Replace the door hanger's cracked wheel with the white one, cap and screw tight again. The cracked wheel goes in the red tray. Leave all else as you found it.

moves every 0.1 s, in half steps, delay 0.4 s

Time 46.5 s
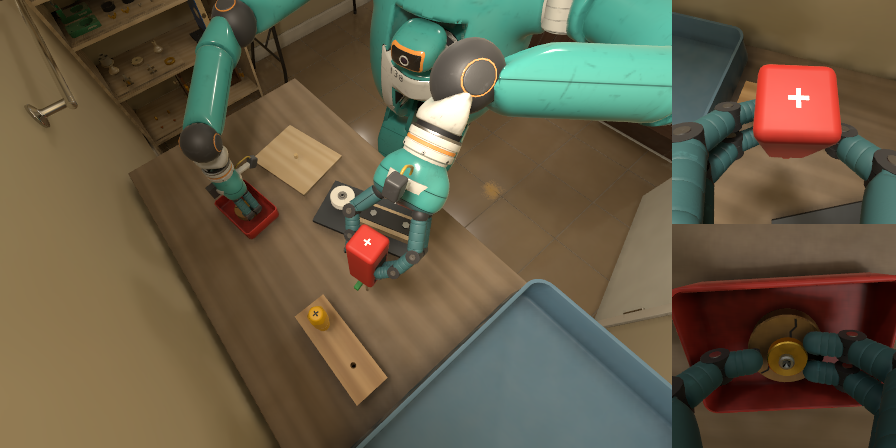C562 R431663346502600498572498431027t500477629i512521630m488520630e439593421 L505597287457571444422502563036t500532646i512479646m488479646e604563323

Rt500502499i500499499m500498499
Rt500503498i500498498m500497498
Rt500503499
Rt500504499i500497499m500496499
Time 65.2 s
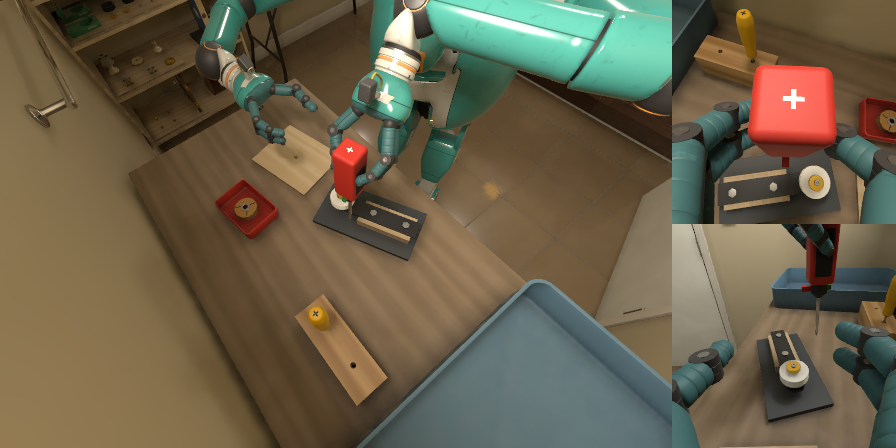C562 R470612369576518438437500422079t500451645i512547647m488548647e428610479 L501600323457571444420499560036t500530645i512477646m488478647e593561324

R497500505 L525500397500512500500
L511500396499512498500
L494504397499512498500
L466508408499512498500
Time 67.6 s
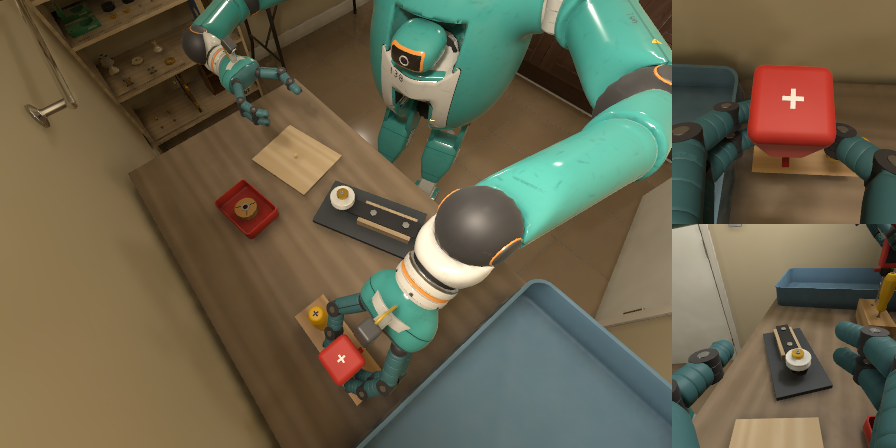C562 R463609378577517438437500422079t500451645i512547647m488548647e430611487 L496606256446572456439502579036t500530645i512477646m488478647e588573323

L501532502
L501540502
L503560500
L502576499503500495500
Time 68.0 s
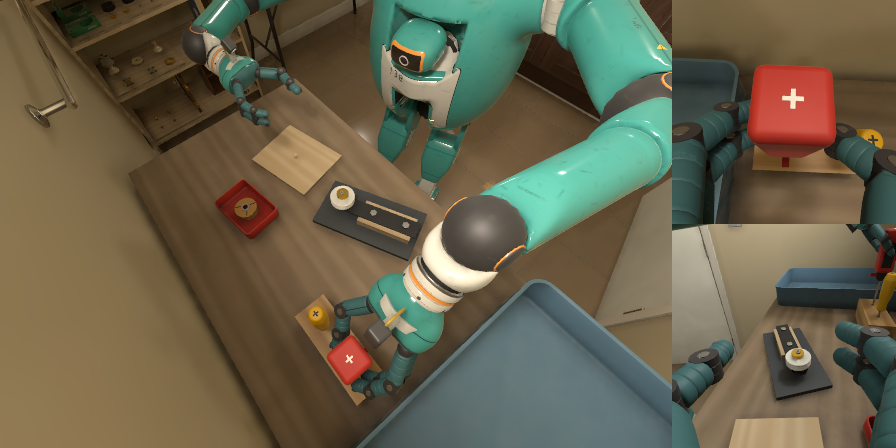C562 R462609378577517438437500422079t500451645i512547647m488548647e430611487 L497610256445571456439501579036t500530645i512477646m488478647e592575322

L496540495
L500516503
hold
L501502502
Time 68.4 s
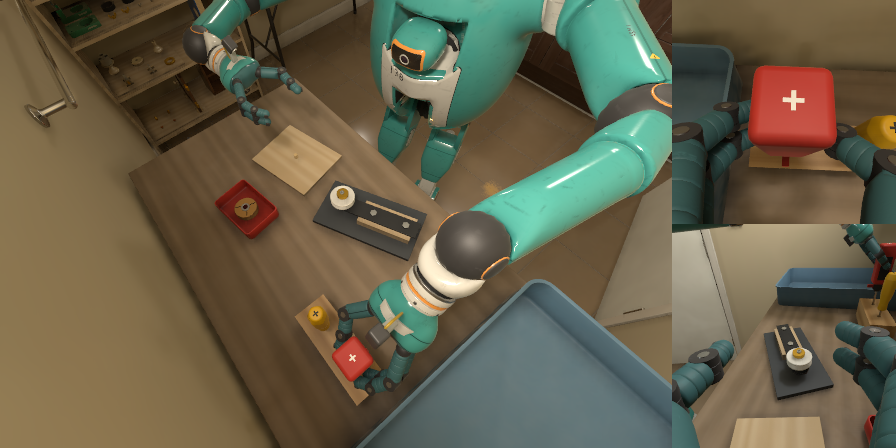C562 R463610378577517438437501422079t500451645i512547647m488548647e430612487 L498621256445572457439501579036t500530645i512477646m488478647e593579322

hold
hold
hold
Lt500480494i500515495m500515495
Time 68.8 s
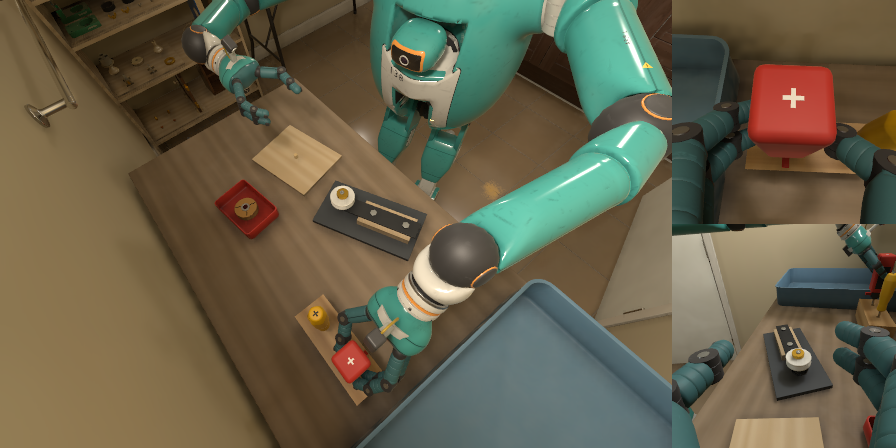C562 R463609378577517438437500422079t500451645i512547647m488548647e430611487 L497624256445571456439501579036t500530645i512477646m488478647e593582322

Lt500493499i500505499m500505499
Lt500501500i500499500m500499500
Lt500502500i500498500m500498500
Lt500503500i500497500m500497500
Lt500503500i500496500m500496500
Lt500509500i500489500m500488500
Lt500506500
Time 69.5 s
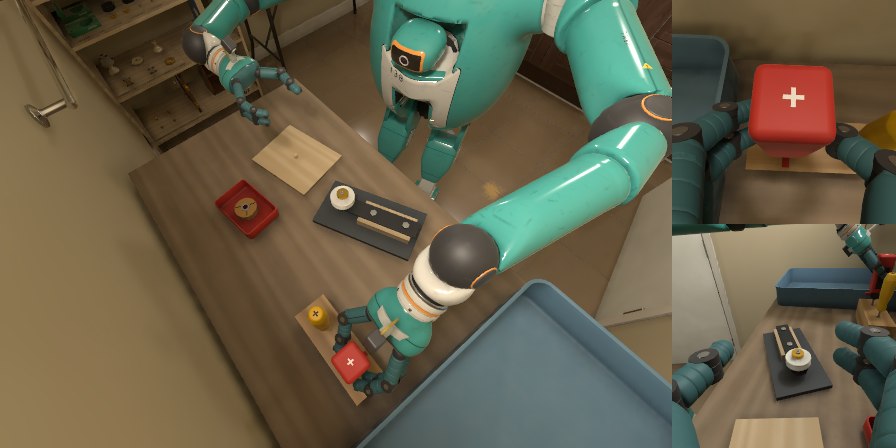C562 R463609378577517438437500422079t500451645i512547647m488548647e430611487 L497624256445571456439501579040t500532645i512476647m488476647e593582322

L500502500t500501500
hold
Li500498500
hold
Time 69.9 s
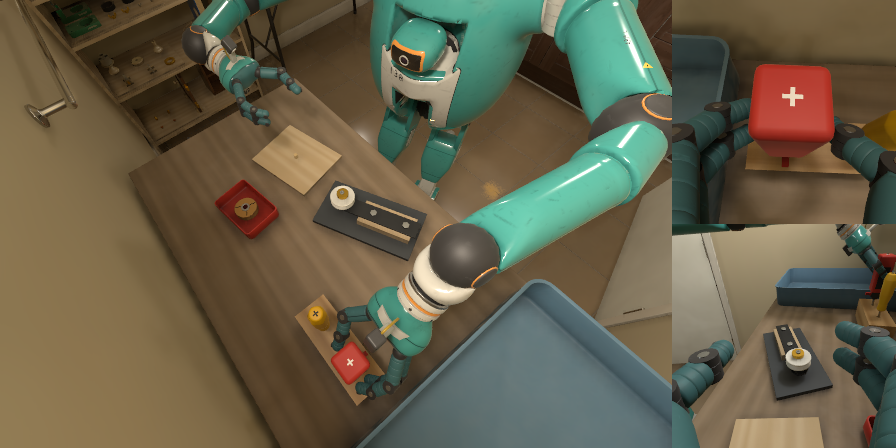C562 R463609378577517438437500422079t500451645i512547647m488548647e430611487 L497624256445571456439501579053t500539645i512468647m488468647e593582322

hold
L503484503
L508464506
L515440511
L517426514
L521420516
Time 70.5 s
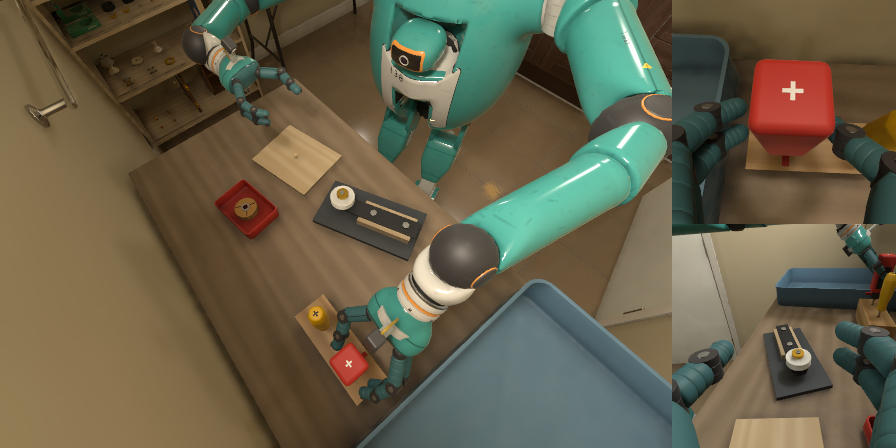C562 R463609378577517438437500422079t500451645i512547647m488548647e430611487 L497624256445572456439501579058t500538645i512463647m488463647e593582322

L523422517
L521438516
L516460513
L508480506
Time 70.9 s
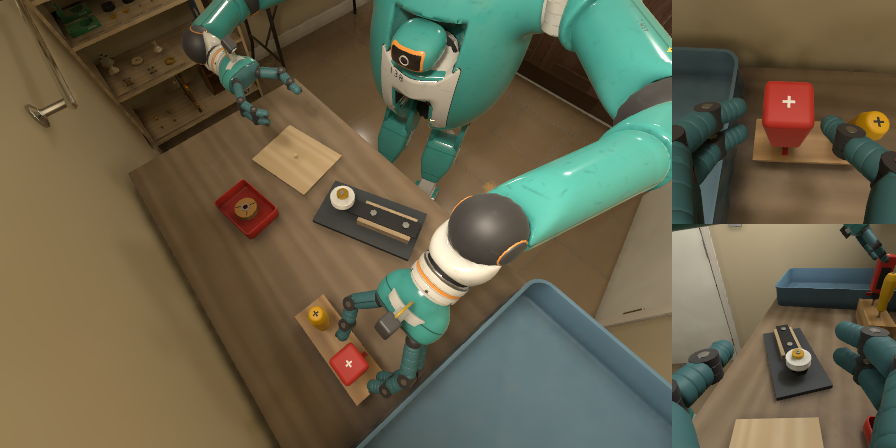C562 R463609378577517438437500422079t500451645i512547647m488548647e430611487 L501610258445571456439502579058t500538645i512463647m488463647e597576321

L501492502
hold
hold
hold
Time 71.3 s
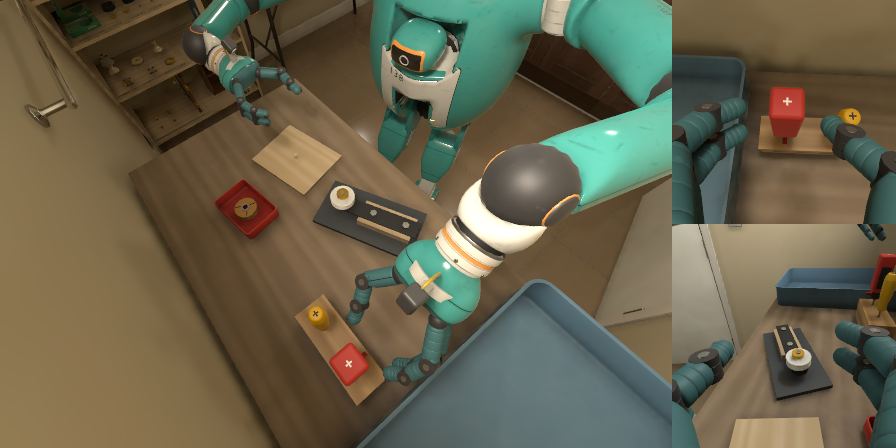C562 R463609378577517438437500422079t500451645i512547647m488548647e430611487 L505598262445571456439502579058t500538645i512463647m488463647e602570322

hold
hold
hold
hold
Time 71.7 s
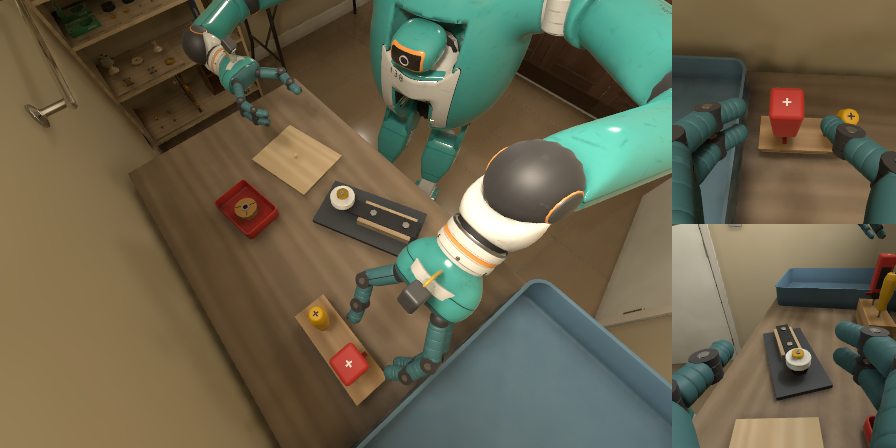C562 R463609378577517438437500422079t500451645i512547647m488548647e430611487 L505598262445571456439502579058t500538645i512463647m488463647e602569322

hold
hold
hold
hold
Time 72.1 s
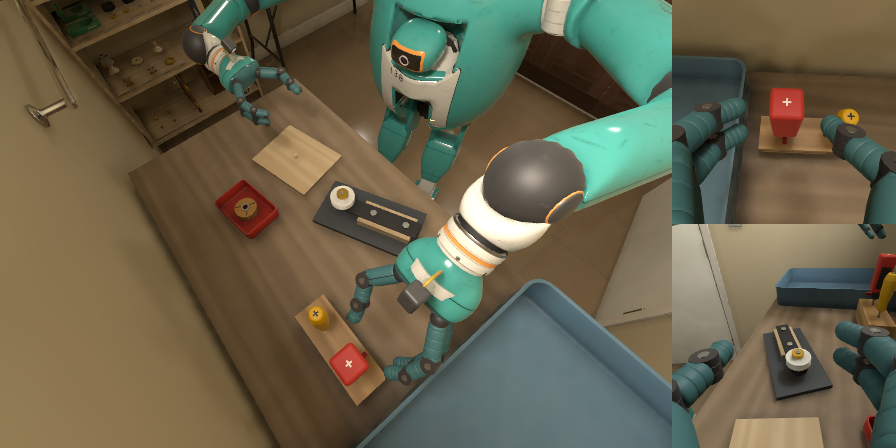C562 R463609378577517438437500422079t500451645i512547647m488548647e430611487 L505598262445571456439502579058t500538645i512463647m488463647e602569322

done
